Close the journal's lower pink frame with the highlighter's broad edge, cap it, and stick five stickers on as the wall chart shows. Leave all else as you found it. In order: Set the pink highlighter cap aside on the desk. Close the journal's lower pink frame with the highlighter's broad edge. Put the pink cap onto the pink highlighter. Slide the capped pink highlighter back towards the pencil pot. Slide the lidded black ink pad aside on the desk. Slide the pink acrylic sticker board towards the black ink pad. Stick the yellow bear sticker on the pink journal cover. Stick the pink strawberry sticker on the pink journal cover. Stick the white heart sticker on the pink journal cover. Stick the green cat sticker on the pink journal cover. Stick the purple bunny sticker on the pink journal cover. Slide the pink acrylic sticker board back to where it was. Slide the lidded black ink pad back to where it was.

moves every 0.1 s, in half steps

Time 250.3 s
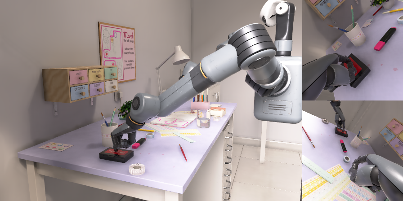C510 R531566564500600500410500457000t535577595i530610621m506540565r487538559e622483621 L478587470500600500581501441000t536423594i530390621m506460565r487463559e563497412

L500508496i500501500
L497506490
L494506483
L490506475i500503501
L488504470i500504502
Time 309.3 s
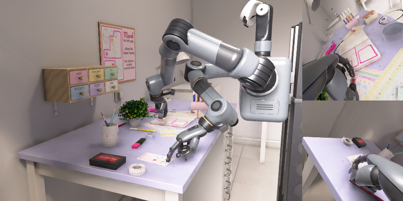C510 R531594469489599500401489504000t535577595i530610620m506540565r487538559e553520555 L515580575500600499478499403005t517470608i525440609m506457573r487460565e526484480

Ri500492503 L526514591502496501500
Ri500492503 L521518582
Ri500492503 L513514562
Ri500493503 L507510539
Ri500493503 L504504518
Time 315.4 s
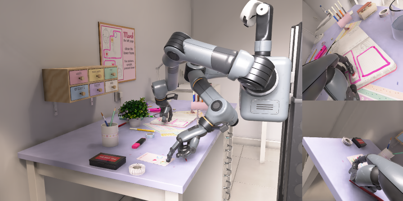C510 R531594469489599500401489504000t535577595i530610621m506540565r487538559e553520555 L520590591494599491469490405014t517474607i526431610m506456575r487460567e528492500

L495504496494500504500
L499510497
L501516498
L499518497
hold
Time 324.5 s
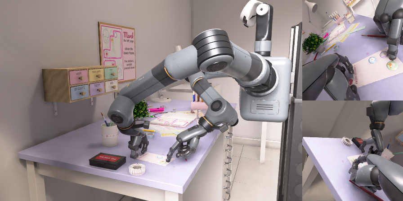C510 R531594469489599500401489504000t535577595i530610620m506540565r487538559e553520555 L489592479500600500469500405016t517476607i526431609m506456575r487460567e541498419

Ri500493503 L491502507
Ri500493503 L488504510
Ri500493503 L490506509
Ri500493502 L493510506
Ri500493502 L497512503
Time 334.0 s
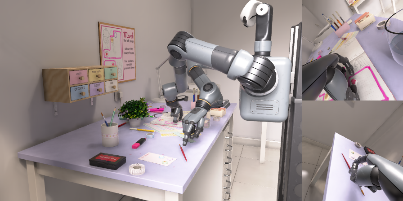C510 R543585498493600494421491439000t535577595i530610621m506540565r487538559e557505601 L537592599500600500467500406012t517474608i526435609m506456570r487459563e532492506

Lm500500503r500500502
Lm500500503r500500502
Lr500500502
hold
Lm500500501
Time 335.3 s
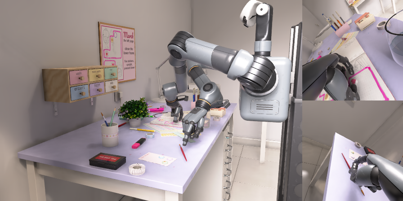C510 R543585498493600494421491439000t535577595i530610621m506540565r487538559e557505601 L537592599500600500467500406012t517474608i526434609m506456575r487460566e532491506

hold
hold
hold
L500500500499506502500
L499500502499510502500
L497500501500512500500
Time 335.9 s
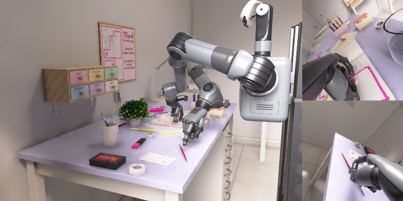C510 R543585498493600494421491439000t535577595i530610621m506540565r487538559e557505601 L537592600500600500463500407012t517474608i526434609m506456575r487460566e531493506

L498500499500510500500t500497500i500503500
L499496497500506500500t500496499i500504499m500500499
L500490496t500498500i500502500m500499500
L498492493t500497500i500503500m500500501
L498498495m500500501
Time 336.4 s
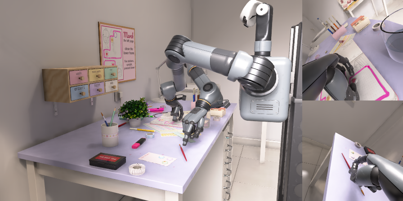C510 R543585498493600494421491439000t535577595i530610621m506540565r487538559e557505601 L536591599500600500459500409007t517470607i525437609m506456575r487460566e529495503

Lt500501500i500501500
L498502499t501495497i500506497m500500498r500500499
Lt500499500i500501500m500500499r500500501
L501504498t500498499i500502499r500501500
L501506498t499501502i500497502m500500501r500500501
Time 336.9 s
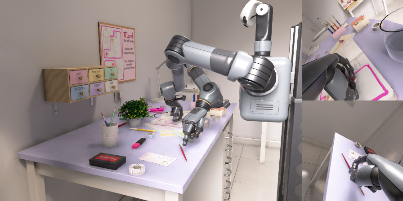C510 R543585498493600494421491439000t535577595i530610621m506540565r487538559e557505601 L536591598500600500459500409002t518467607i525441608m506456574r487460567e529495503

L500506500i500498501
Lt500501501
Lt500502500i500496501
L499502497
Lt500503500i501495501
L497502497t500503500i501495501
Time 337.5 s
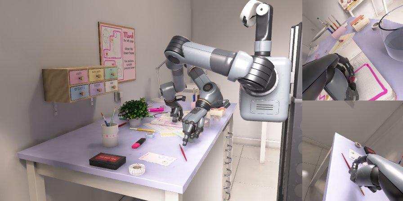C510 R543585498493600494421491439000t535577595i530610621m506540565r487538559e557506601 L536592598500600500459500409006t517470607i525438608m506456575r487460567e529496503

L497502497t500503500i501495502
L497502497t500503500i501494502
L497502497
L499498497
L500494500497500501500
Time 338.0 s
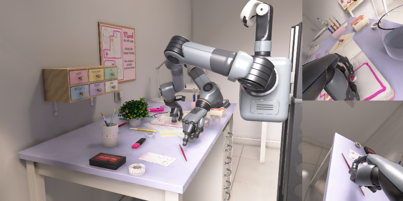C510 R543585498493600494421491439000t535577595i530610621m506540565r487538559e557506601 L535591597500600500459500409013t517473607i526432609m506456575r487460567e528496502

L496492499493500506500i500498501
L491492495488500510500i500501500
L492492493485500512500i500503499
L496496494488500510500
L496504499493500506500
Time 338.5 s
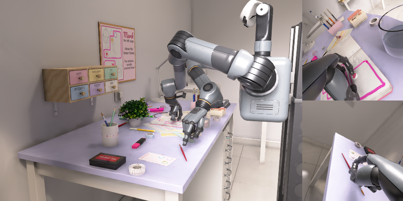C510 R543585498493600494421491439000t535577595i530610621m506540565r487538559e557505601 L534590595492599490459488410013t517474607i526433609m506456575r487460567e532490506

L498512499
L499516497
L499516497
Le505502508
Li500499502
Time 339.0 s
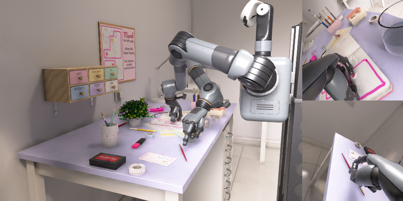C510 R543585498493600495421491439000t535577595i530610621m506540565r487538559e557506601 L533591596492599490459487410012t517474607i526435607m506456575r487460567e533491507

Li500499503
Li500498503
Li500498504
Li500497504
hold
L500508496
L500500496i500496504
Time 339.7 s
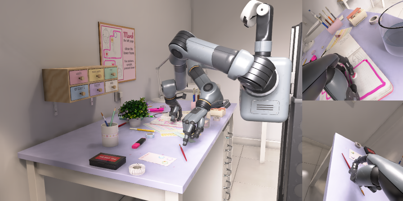C510 R543585498493600494421491439000t535577595i530610621m506540565r487538559e557506601 L533591596492599490459488410011t517473607i526435609m506456575r487460567e533491507

L500482494
L499466487t500498500i500500501
L488456474502500501500t500497499i499505497m500500499r500500499
L473458456503498499500t500498500i500507497m500501500
L454470440503498497500t500497500m500500501e477482436
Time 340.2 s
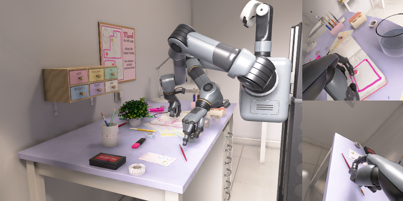C510 R543585498493600494421491439000t535577595i530610621m506540565r487538559e557506601 L531583590492599490460488409008t517471607i525437609m506456575r487460566e531485499

L439482433503496497500i500505500m500500501
L435490427503496497500r500500501
L439494422501496496500t500498500
L447494417501496496500t500498500i500501500e482508417
L456496411503498497500t500497500e490502417
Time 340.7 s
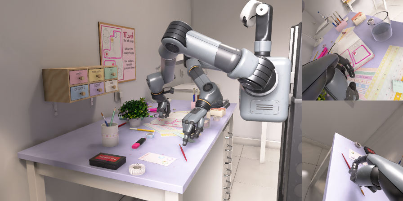C510 R543585498493600494421491439000t535577595i530610621m506540565r487538559e557506601 L515579569495600494463492408003t517468607i525442609m506456575r487460567e525485477

L461498409503498497500t500498499i500504498m500500499r500500499e495504415
L464500408t500499500i500501500e499508415
L464502406501498498500t500498499i500502499e505510417
L464500406501498498500t500499501i500498501e509514418
L464500406501498496500r500500501e514514420
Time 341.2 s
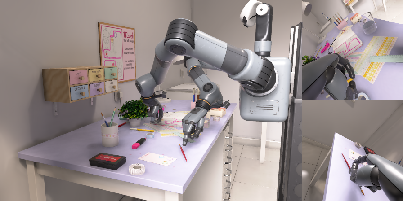C510 R543585498493600494421491439000t535577595i530610621m506540565r487538559e557506601 L505579544497600497464496407000t518465607i525444608m506456575r487460566e526487453

L464500406501498496500e519514426
L464500406501498498500e522514429
L468500407501498498500e525516432
L481504406501498498500e530512436
L492506405501498498500e535510438
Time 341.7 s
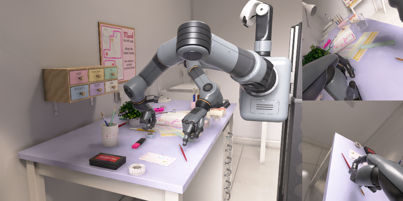C510 R543585498493600494421491439000t535577595i530610621m506540565r487538559e557506601 L497580518499600499466499406000t517465608i525442609m506456575r487460567e533491433

L505506404e545506436
R498500499500498500500 L516506404
R488498504500494500500 L523508404
R475498510500488500500 L523510404
R453498517500480500500e515480523 L522508406
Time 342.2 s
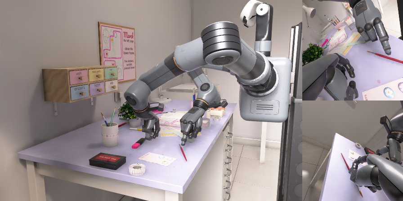C510 R540585499493600494424491435000t535577595i530610621m506540565r487538559e558505603 L501582491499600500467499406000t517465608i525442609m506456575r487460567e547494415

R435498525497472501500e520472527 L524508406499500497500
R423496529497466501500 L520510410
R419496530497464501500 L520508418
R419496530497464501500 L515506437
R418496525497464501500 L509504459501498498500
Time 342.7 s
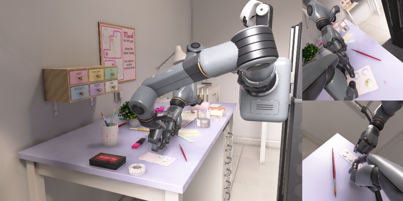C510 R520584506494599491448489415000t535577595i530610621m506540565r487538559e562495605 L507584469499600500467500406000t517465608i525442609m506456575r487460567e563498405

R420496515497464501500 L503502480
R423496501498464499500 L500500494498500499500
R425498483498464499500
R431502468497464501500
R438504460497466501500e470548421
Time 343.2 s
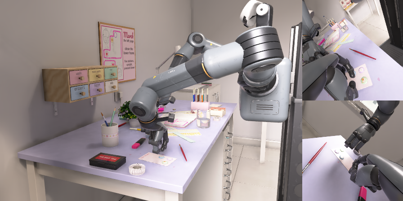C510 R499584504498599488480487403000t535577595i530610621m506540565r487538559e557487579 L508584466500600500467500406000t517465608i525442609m506456575r487460567e565498405

R444504460497468501500e471568440
R457504471498476499500e478564460
R473502481500486500500e487546476
R486498493499494502500
L502500501
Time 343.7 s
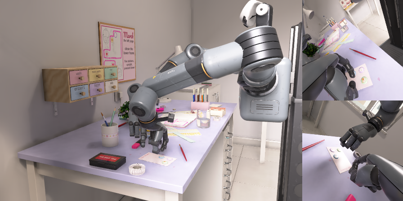C510 R489585497500599487500487401000t535577595i530610621m506540565r487538559e552500569 L508584466500600500467500406000t517465608i525442609m506456575r487460567e564498405

hold
R500500500
R501502498
R505512498
R509524493e495522513
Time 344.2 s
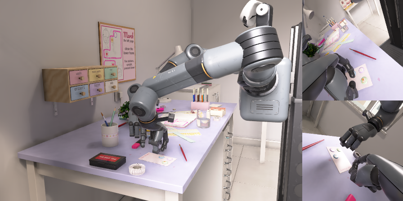C510 R490586497500599486499486401000t535577595i530610621m506540565r487538559e552501569 L508584466500600500467500406000t517465608i525442609m506456575r487460567e564498405

R512536491e490538516
R510540495498500499500e493538514
R505534498e497530509
R503522499e496524505
Re499512504
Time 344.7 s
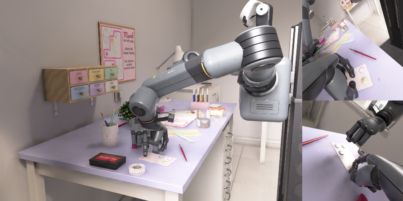C510 R491594495500599485499485401000t535577595i530611620m506540565r487538559e551509572 L508584466500600500467500406000t517465608i525442609m506456575r487460567e564498405

R502506501i500499500
hold
Ri500497501
hold
R500508500i500496501
R500510500e498512499
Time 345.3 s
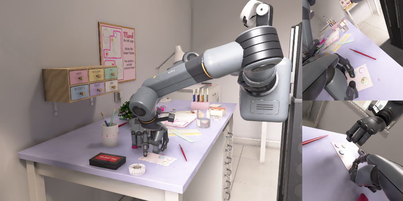C510 R491595495500599484499484401000t535577595i530612620m506540565r487538559e551510573 L508584466500600500467500406000t517465608i525442609m506456575r487460567e564498405

Ri500496502e499508502
R502508501
hold
Ri499494502
L500502500
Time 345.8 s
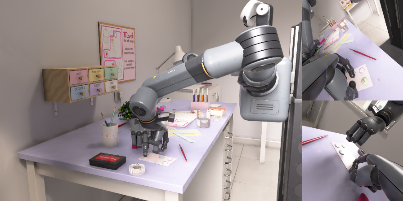C510 R491595495500599484499484401000t535577595i530612620m506540565r487538559e551511574 L508584466500600500467500406000t517465608i525442609m506456575r487460567e564498405

L499508502
Ri499494502 L500518504500498500500
Ri499494503 L501530509
L500536511502498501500
Ri499493503 L500534506
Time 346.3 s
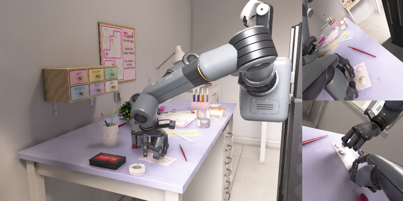C510 R491595495500599484499484401000t535577595i530611620m506540565r487538559e551511574 L508591468500600500468500405000t517465608i525442609m506456575r487460567e561498406

Ri499494502 L501528503
L499518502
L500510500
Ri499493502 L503504497
L507502494
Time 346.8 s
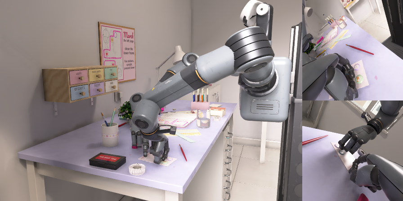C510 R491595495500599484499484401000t535577595i530611620m506540565r487538559e551511574 L509594468499600500469500405000t517465608i525442609m506456575r487460567e560499406

L514502490
L519502488
L523502485
Ri499492503 L523502485
L517502487
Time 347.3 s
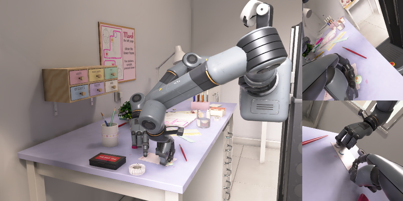C510 R491595495500599484499484401000t535577595i530611620m506540565r487538559e551511574 L514594465499600501469500405000t517465608i525442609m506456575r487460567e566499404

L510502491
L504498495
L501494498t500502500i500498500
R501510503
L497498501t500503500i500498500
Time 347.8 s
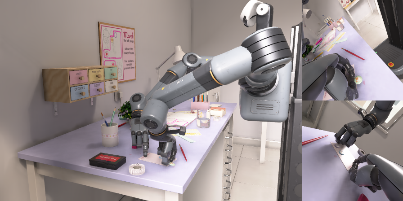C510 R491595495500599484499484401000t535577595i530611620m506540565r487538559e551511574 L515593464499600500469500405002t517466608i525441609m506456575r487460567e568499403

Ri499492503 L497498501t500504500i501496500
L500496500t500502500i500498500
L500496500t500507501i501494500
Ri499491503 Lt500502500i500498500
Lt500506500i501494500
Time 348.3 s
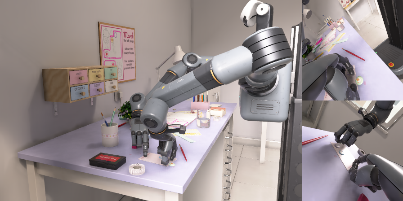C510 R491595495500599484499484401000t535577595i530611621m506540565r487538559e551511574 L515592464499600500469500405010t517472608i526435609m506456575r487460567e568499403

L498498499
Ri499491503
L500500500i500499500
L503502499
L506502496
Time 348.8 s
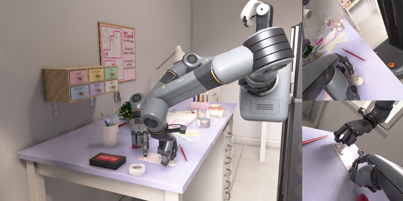C510 R491595495500599483499483401000t535577595i530611621m506540565r487538559e551511574 L516592463499600500469500405016t517476608i526431609m506456575r487460567e569499403

L511502493
L513504494
Ri499490503 L508508495
L503512497
L501512498
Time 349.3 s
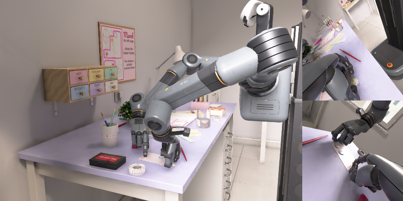C510 R491595495500599483499483401000t535577595i530610621m506540565r487538559e551511574 L518594462499600500469500405016t517476608i526431609m506456575r487460567e571499402

L500508500
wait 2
L498500499
L497498501
L496500500
L498504499
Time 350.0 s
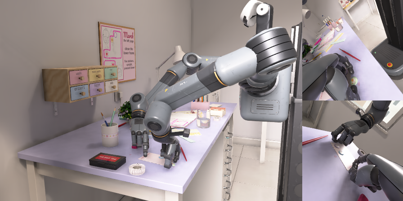C510 R491595495500599483499483401000t535577595i530610621m506540565r487538559e551511574 L518594462499600500469500405016t517476608i526431609m506456575r487460567e570499402

L498504499
hold
Lt500495500i500505500
hold
Li500505500
Li500504500
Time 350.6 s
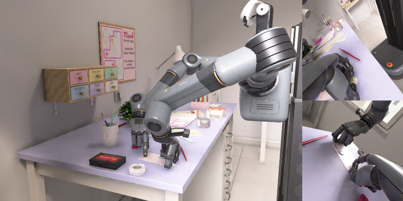C510 R491595495500599483499483401000t535577595i530610621m506540565r487538559e551511574 L518595462499600500469500405009t517472608i525437609m506456575r487460567e570499402

Lt500499500
Ri499491502 Lt500498500
Lt500497500
Lt501494498i500507497m500500499r500500498
Ri499490503 Lm500500497r500500497
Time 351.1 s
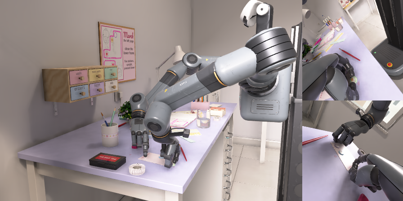C510 R491595495500599483499483401000t535577595i530610620m506540565r487538559e551511574 L518595462499600500469500405005t517469607i525440608m506456574r487460566e570499402

Lt500498499i499504499r500500497
Lm500500497r500500497
hold
Ri499490504 L498498499m500500498
L498492499m500500498r500499498
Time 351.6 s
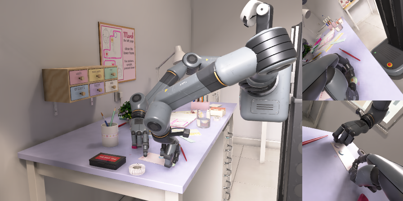C510 R491595495500599483499483401000t535577595i529610621m506540565r487538559e551511574 L518594462499600500469500405005t517470607i525441609m506456570r487459562e570499402

Ri499491504 L500488500m500500498
L500486500t501498499i500502499m500500498r500499498
L500488500t501499499i500501499
Lt501500500
Lm500500501r500501501
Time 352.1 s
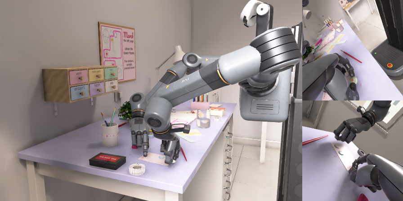C510 R491594495500599483499483401000t535577595i529610621m506540565r487538559e551511574 L518591462499600500469500405006t518470607i525441608m506456568r487458560e572499402

Ri499491502 Lm500500502r500501502
Lt500497499i500502500
Ri499492502
L497500501
L496500500t500498499
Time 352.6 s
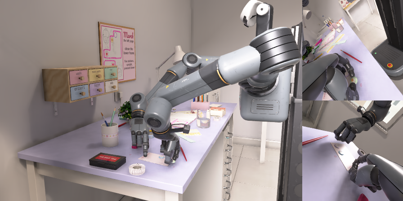C510 R491595495500599483499483401000t535577595i529609621m506540565r487538559e551511574 L518591462499600500469500405005t517470607i525441609m506456569r487459562e572499402

Ri499493502 Lt500499500
L497502501m500500501
Li500501500r500500501
Lm500500502r500500502
R502508501
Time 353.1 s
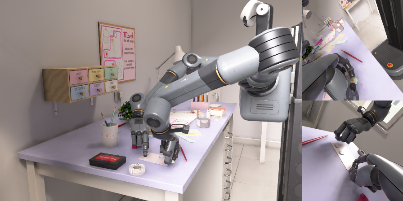C510 R491595495500599483499483401000t535577595i530610620m506540565r487538559e551511574 L518592462499600500469500405005t517470608i525441609m506456571r487459563e572499402

R502498501e500496500 Lt500499500m500500502
R501486503e500494506 Lr500500501
R502480505i499494502e502484507
R505478508503502499500i500499501e503478510 Lm500500501
R516474514503508499500i501505499 Lr500500501
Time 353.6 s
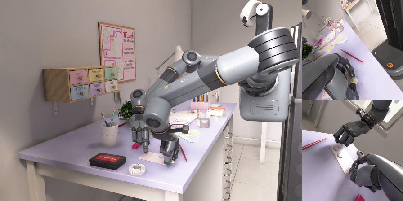C510 R492590497500599486498486401000t535577595i529604623m506540565r487538559e551508576 L517592462500600500469500405005t517470608i525441609m506456573r487459565e572499402

R525472524502514501500i501507498
R536474537502524501500
R547480545503530499500
R554484543503534499500
R557488536503536499500 L500498500
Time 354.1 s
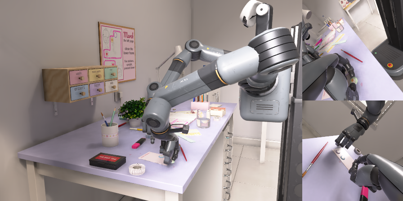C510 R504584507496599488472488405000t535577595i529610621m506540565r487538559e557494592 L517592462500600500469500405005t517470608i525441609m506456573r487459565e572499402

R563494519501534498500 L497490501
R570496502501534498500 L492482505
R576502485503536499500 L480474520
R581504472503536499500 L468468535
R582504468503534499500 L455470552
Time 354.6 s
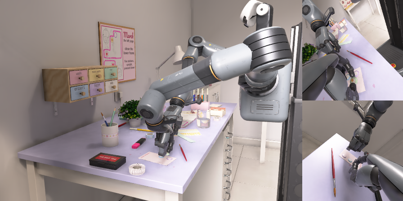C510 R524584505494599491441489420000t535577595i529610621m506540565r487538559e562488600 L512585468500600500469500405005t517470608i525441609m506456573r487459565e569499403

R579504470503534499500 L445478567500502500500
R574506472503534499500 L442482577e416480548
R567504475503530499500 L443484579500502500500
R551502483503522499500 L451484582
R535502487503514499500 L466490588500504500500
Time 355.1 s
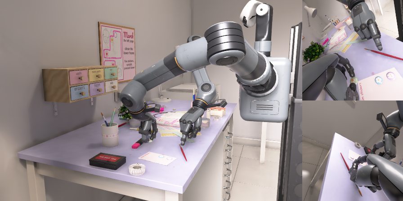C510 R541585499493600494422491438000t535577595i529610621m506540565r487538559e559488593 L497581489500600500467500406005t517470608i525441609m506456573r487459565e548494415

R518502492500506500500 L479494592
L490498597502504501500
L496498599502504501500e452492561
L498498599502504501500e454490566
R499500502 L505498598501504503500e462492563
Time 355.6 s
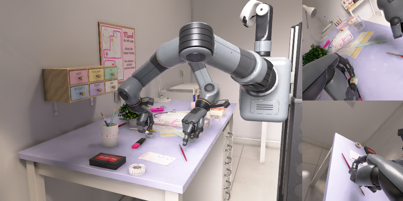C510 R543585498493600494421491439000t535577595i529610621m506540565r487538559e559489592 L494580516501600500463500407005t517470608i525441609m506456573r487459565e533492432

L516498595501504503500e467496560
L526498593502506501500e472498560
L534500593502506501500e475504557
L538500593500506500500e476512553
L539500591500506500500e479508558
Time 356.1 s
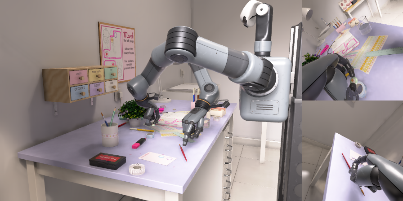C510 R543585498493600494421491439000t535577595i529610621m506540565r487538559e559489592 L502579542500600500457500410005t517470608i525441609m506456573r487459565e525493449

L539500591502506501500e484498567
R500500500 L539500591502506501500e487500570
L539498591502506501500e490502573
L542500590502506501500e495500577
L549504582502506501500
